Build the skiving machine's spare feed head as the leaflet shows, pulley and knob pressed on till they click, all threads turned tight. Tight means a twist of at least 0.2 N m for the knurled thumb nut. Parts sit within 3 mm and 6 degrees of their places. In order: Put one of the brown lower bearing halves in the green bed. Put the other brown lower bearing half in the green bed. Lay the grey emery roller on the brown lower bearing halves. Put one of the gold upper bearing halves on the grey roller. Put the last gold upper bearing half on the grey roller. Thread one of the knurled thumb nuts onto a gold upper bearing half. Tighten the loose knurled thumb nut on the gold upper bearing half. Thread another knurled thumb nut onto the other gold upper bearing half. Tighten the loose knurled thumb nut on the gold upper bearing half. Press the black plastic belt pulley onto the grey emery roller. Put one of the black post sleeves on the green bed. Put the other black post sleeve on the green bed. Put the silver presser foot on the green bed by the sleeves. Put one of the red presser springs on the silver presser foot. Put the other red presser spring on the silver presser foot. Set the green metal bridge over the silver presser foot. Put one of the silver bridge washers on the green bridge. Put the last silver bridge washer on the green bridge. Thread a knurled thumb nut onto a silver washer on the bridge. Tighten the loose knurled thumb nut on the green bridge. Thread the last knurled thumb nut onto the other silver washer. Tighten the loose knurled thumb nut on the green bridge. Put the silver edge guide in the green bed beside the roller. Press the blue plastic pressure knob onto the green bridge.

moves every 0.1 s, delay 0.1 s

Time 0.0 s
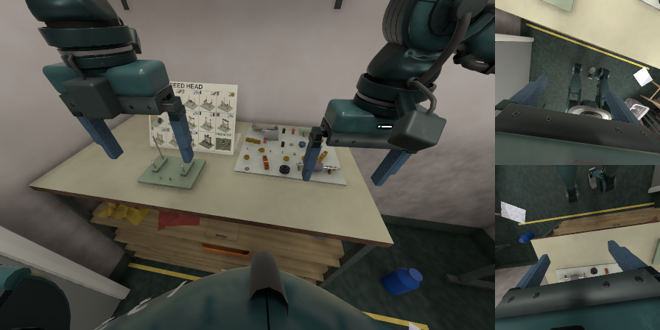C542 R539553297500600499400500508110e611511276 L460541301501600500600499493110e389501280 E505542

hold
B501501503
B504503512
B508505525
B512507537
B516510548
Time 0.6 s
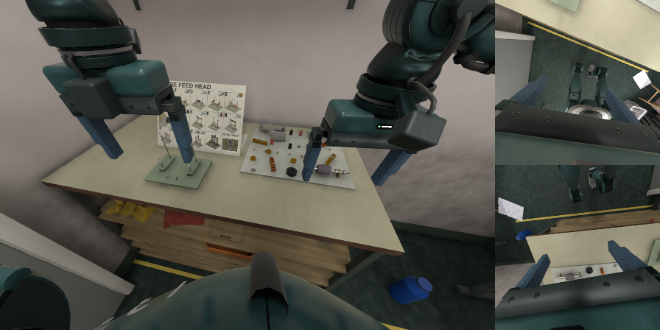C542 R539553297500600500400500508110e610511276 L460541301500600500600500493110e389501280 E505542

B519512556
B521514565
B523516570
B524517574
B524517575
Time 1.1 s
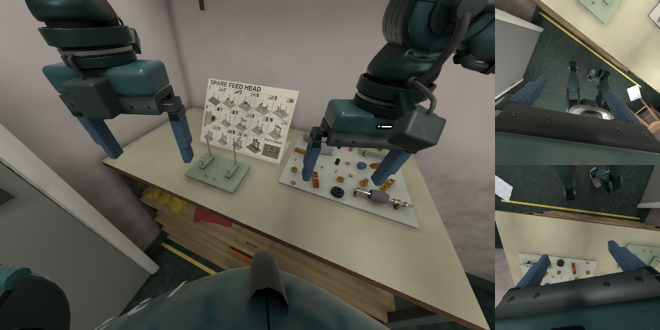C542 R539553297500600499400500508110e610511276 L460541301501600500600499493110e389501280 E505542

B524516575
B523516572
B521515567
B519513560
B517511552
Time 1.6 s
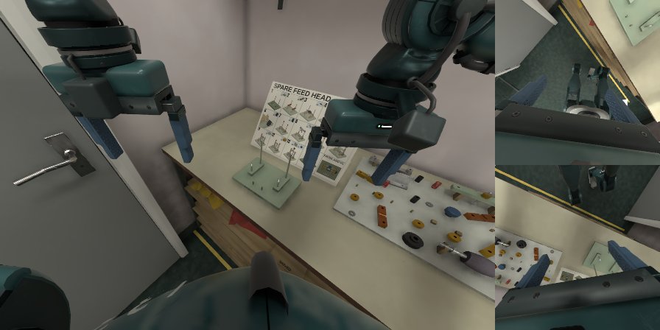C542 R539553297500600499400500508110e611511276 L460541301501600500600499493110e390501280 E505542

B514509543
B510507531
B506504520
hold
hold
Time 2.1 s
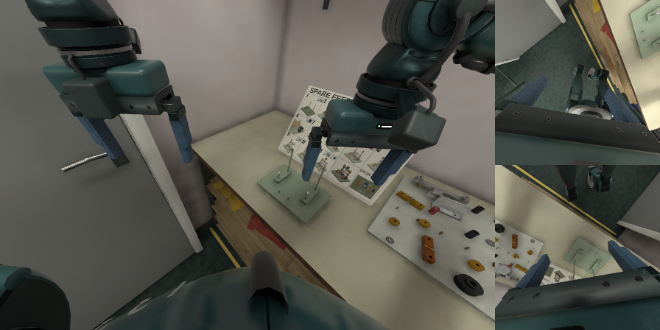C542 R539553297500600499400500508110e611511276 L460541301501600500600499493110e390501280 E505542

hold
hold
hold
hold
hold
E492500
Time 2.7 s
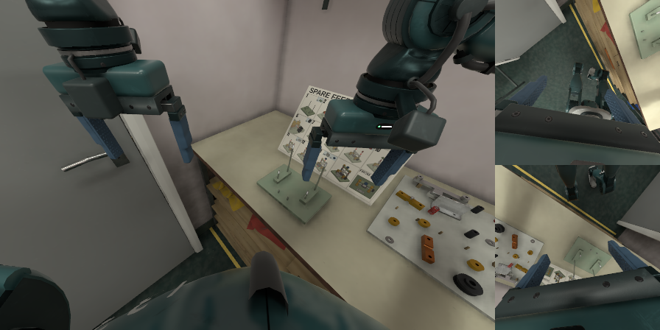C542 R539553297500600499400500508110e610511276 L460541301501600500600499493110e389501280 E505542

E469499
E437497
E405495
E383494
E376494
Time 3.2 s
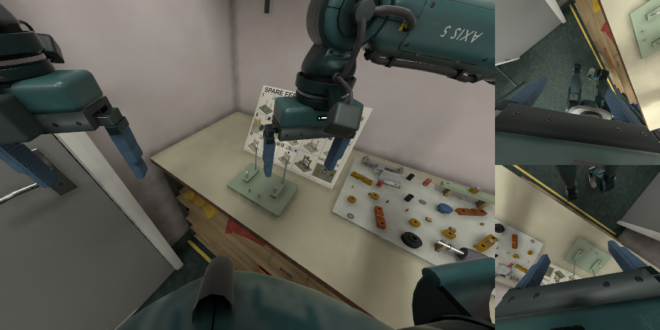C541 R512553307500600499404500472110e586511312 L437542282500600500596499528110e378501238 E484541

E386494
E411496
E446497
hold
hold
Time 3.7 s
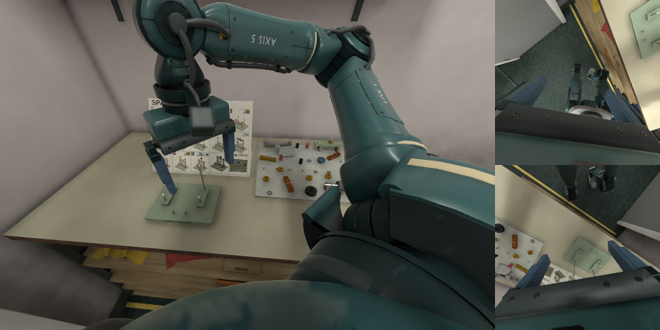C540 R476554304501600500426500433110e541512341 L419542250500600501574499567110e386502184 E458540

hold
hold
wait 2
R505505505500503500500
R512511511499507499477
R519517518497513498500
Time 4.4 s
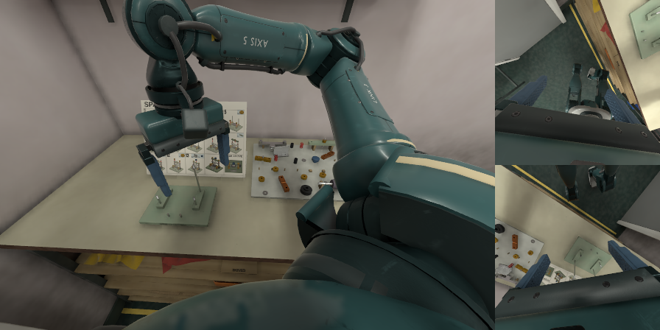C540 R477555306501600500424500435110e543514342 L419542249500600501573499568110e386502183 E458540

R524522523496520498500
R529526527495527498500
R532528530494532497500
R532528530494534497500
R530527528494535499500e545520485
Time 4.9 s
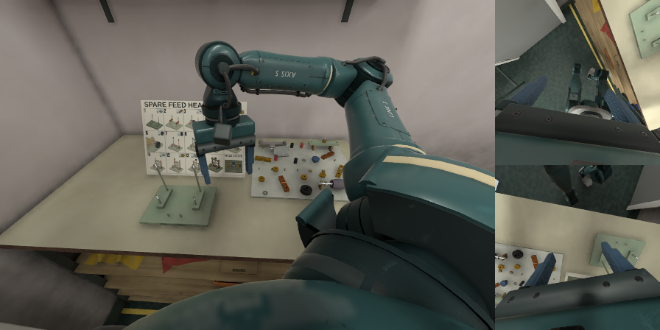C540 R492569320502599489403500478087e566527341 L419542249500600501573499568110e386502183 E458540

R528525526493534500500
R527523525493534501500
R527524525494534501500
R526523525494533502500
R526523525494533504500
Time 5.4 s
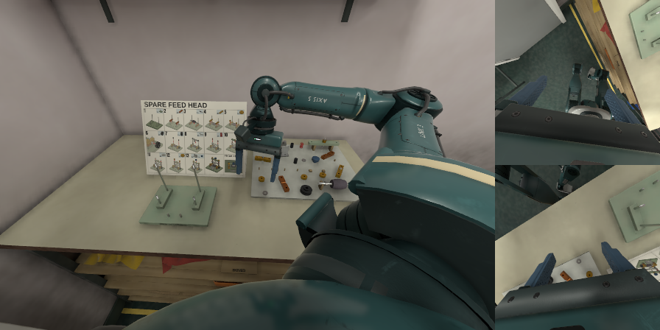C540 R507583334490597478410500543087e588537329 L419542249500600501573499568110e386502183 E458540

R527524525495534504500
R529526526496534504500
R530526528497532505500
R531527529497531506500e521509471
R530527528498528505500e516508476
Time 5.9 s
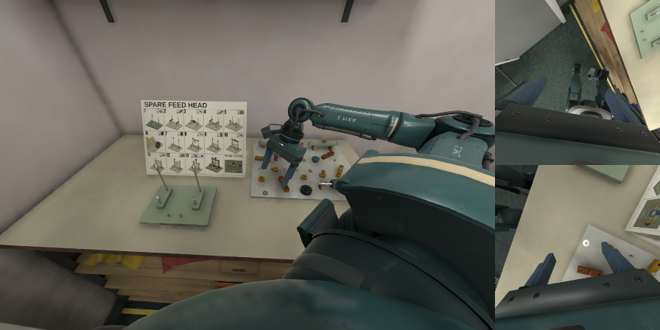C540 R522596349468593482453500588087e602543313 L419542249500600501573499568110e386502183 E458540

R527524525499521504500e510506483
R522519520500514502500
R515514514500508501500
R510509509
R505504505
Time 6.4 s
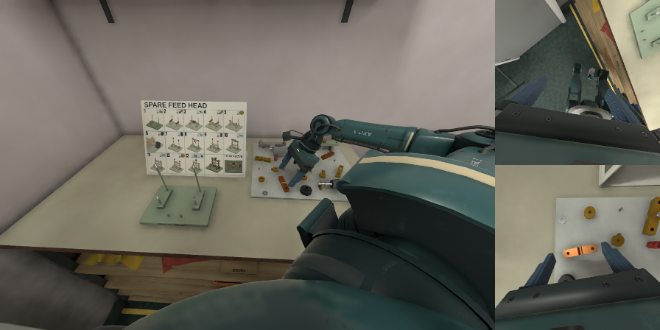C540 R534607360458591492482501598087e605545308 L419542249500600501573499568110e386502183 E458540

hold
hold
hold
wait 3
R497503499
R495507498
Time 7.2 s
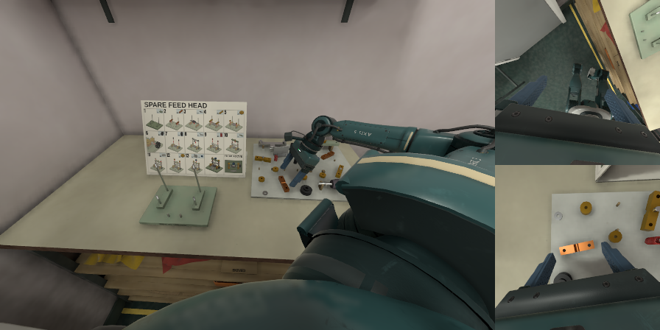C540 R535608361458591492481500598087e605544309 L419542249500600501573499568110e386502183 E458540

R494511497
R494513497
R497513498500500501500
R499512499
R500509500
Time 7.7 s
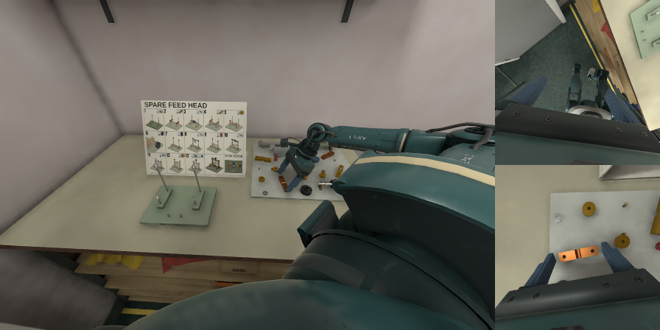C540 R532615360458590492481500598087e604544310 L419542249500600501573499568110e386502183 E458540

R500506500
hold
hold
R500500500500500500460
R500500500500500500460
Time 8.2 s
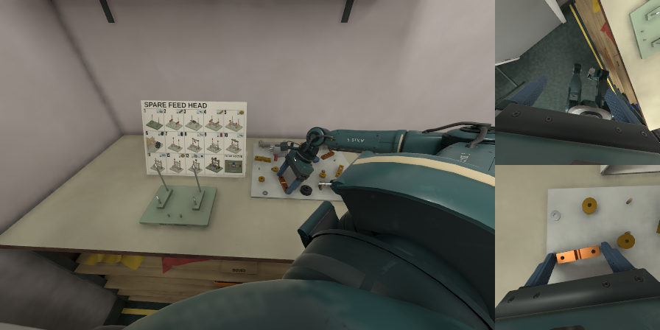C540 R532617360458590492481500598086e603544311 L419542249500600501573499568110e386502183 E458540

R500500500500500500460
R500500500500500500460
R500500500500500500490
R500500500500500500490
R500500500500500500490
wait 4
R499491499
R496482499500501500500
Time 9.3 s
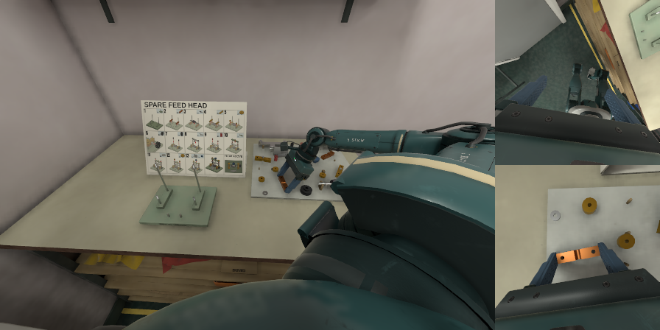C540 R532616360458590492481500598075e604544310 L419542249500600501573499568110e386502183 E458540

R484476496500502500500
R471473492500502500500e496502506
R460472490500503500500
R451472487500504500500
R448473485500505500500
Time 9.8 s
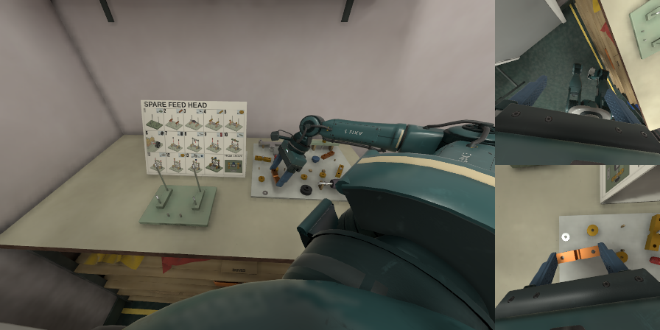C540 R518602356458591494486500599075e600543316 L419542249500600501573499568110e386501183 E458540

R447472485500506501500
R447471486500506501500
R447471486501506501500
R447471485501506501500e463484529
R448471485500505501500e459480528
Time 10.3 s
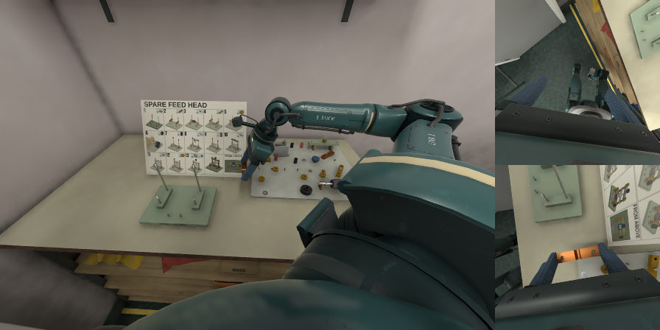C540 R489587347458591499496500600075e584536332 L419542249500600501573500568110e386501183 E458540

R449472486500505501500
R452474487500504501500
R461479489500503500500
R470483491
R479488494500501501500
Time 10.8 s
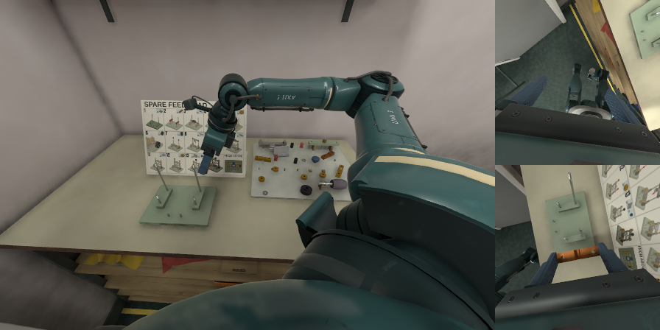C540 R464574340458591502504499600075e561527342 L419542249500600501573500568110e386501183 E458540

R487492496
R494496498
hold
hold
hold
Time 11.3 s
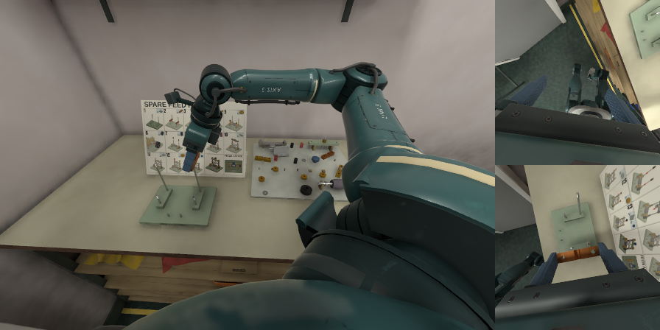C540 R459571338457590502505500600075e558526343 L419542249500600501573499568110e386502183 E458540

hold
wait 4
R498504500
R495509499499500499500
R493512499
R492512499499499499500
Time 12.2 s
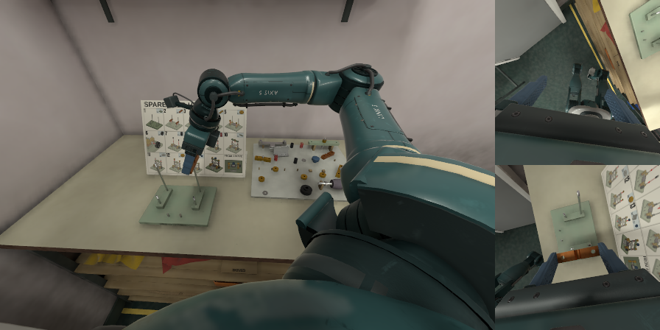C540 R457575338458591502504500600075e556526344 L419542249500600501573499568110e386502183 E458540

R494510499499499499500
R496507499e495499501
R499506499e498498500
R500506500
R500507500
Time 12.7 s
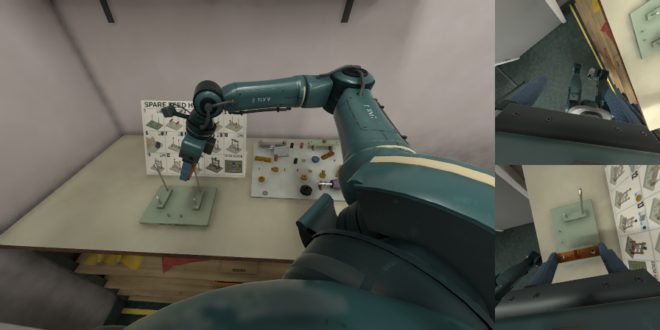C540 R455579338459591500504501600075e553527344 L419542249500600501573499568110e386502183 E458540

R500509500
R500509500
R501508500
R501505500
hold
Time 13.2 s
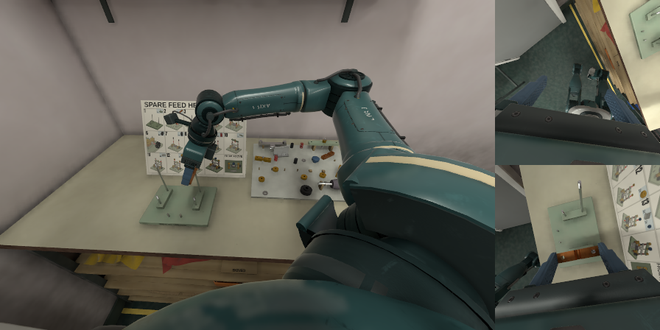C540 R455584338459591500503501600075e553529345 L419542249500600501573499568110e386502183 E458540

hold
hold
R500507500
R501515500
R501523500
R501529500
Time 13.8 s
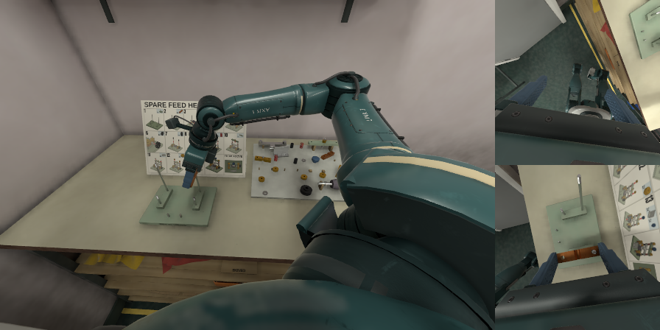C540 R455589338458591500503501600075e553531345 L419542249500600501573499568110e386502183 E458540

R501527500
R501522500
R501515499
R501511499
R501509500499500499500
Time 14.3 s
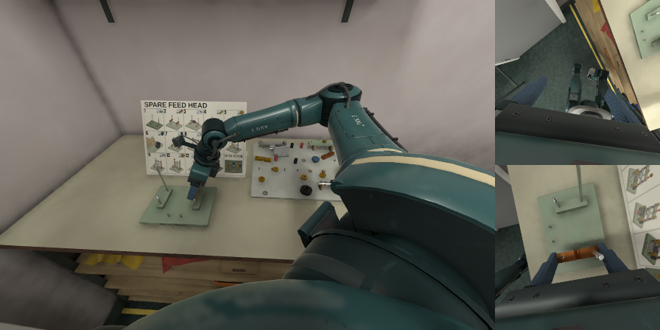C540 R455601338458591500504501600075e552536346 L419542249500600501573499568110e386502183 E458540

R501509500e497499500
R501509500
R501506500
R501504500
hold
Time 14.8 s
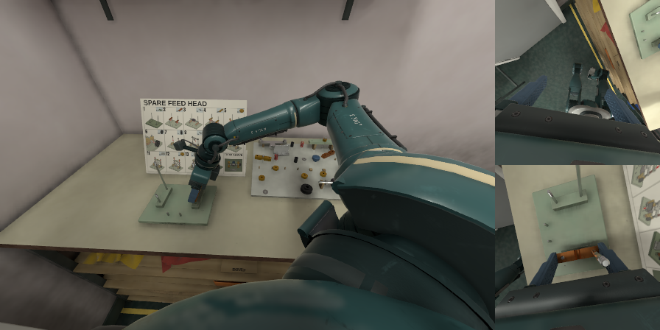C540 R455604338459591499504502600075e551535346 L419541249500600501573499568110e386501183 E458540

hold
hold
R501507500
R502514500
R502514499
R502510499
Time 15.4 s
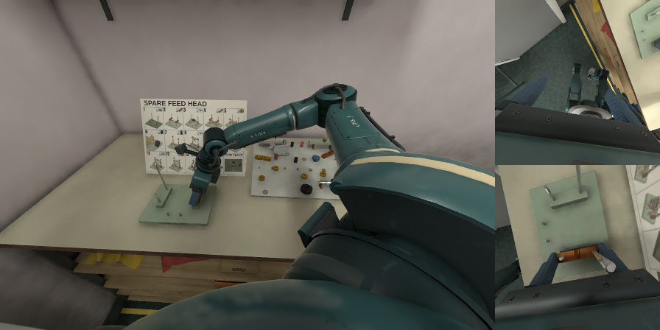C540 R455608338458591499504502600075e550537346 L419541249500600501573499568110e386501183 E458540

R502506499
hold
hold
R502505499499500498510
R502505500499500498509
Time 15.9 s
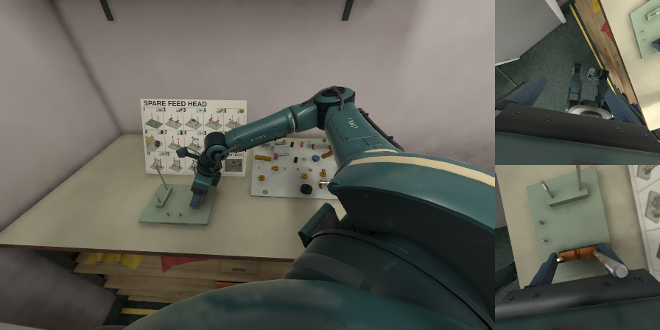C540 R455609338458591500504501600076e550537346 L419541249500600501573499568110e386501183 E458540

hold
hold
hold
hold
R500491500
R502482500
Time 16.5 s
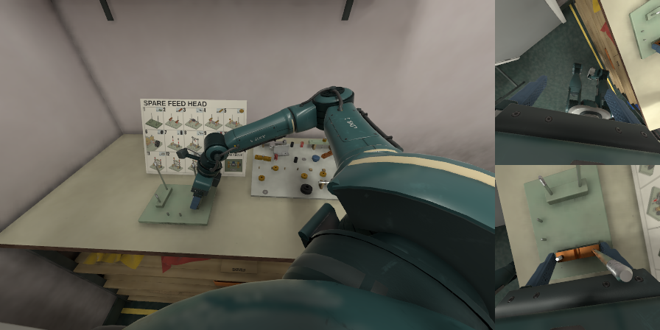C540 R456609338460591500504502600084e550537346 L419541249500600501573499568110e386501183 E458540

R512477503500502501500
R526479506500504500503
R543488510500506500500
R556497513500509500500
R561502514500511500500
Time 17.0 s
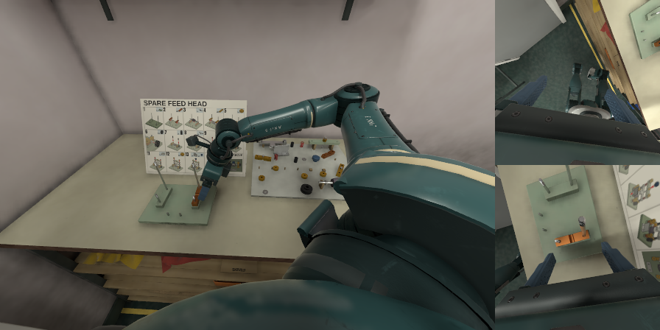C540 R470600341459591503511502599087e571536340 L419541249500600501573499568110e386501183 E458540

R561502514500511500500
R561502513500512500500
R562502514500513499500
R562502515500514499500e542513452
R560502516500514500500e535514452
